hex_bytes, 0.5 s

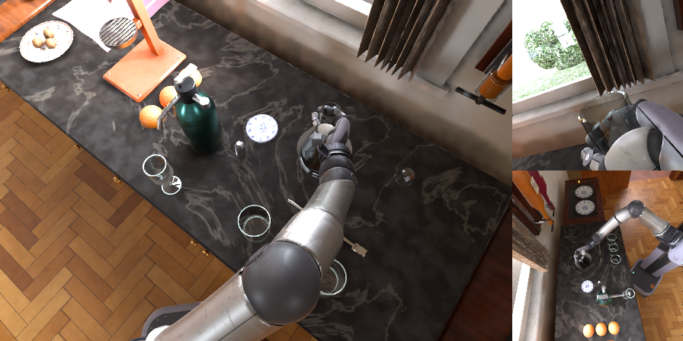R 98 651 416, -55 34 76, 81 3 58, 0, tips 12 34 101, 17 51 102, 4 41 102, -10 52 100. Camera 830, -6 92 39, 100 6 0

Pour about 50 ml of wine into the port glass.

9C26569CF6B641F9BBFFF800800800800800800800800800800800800
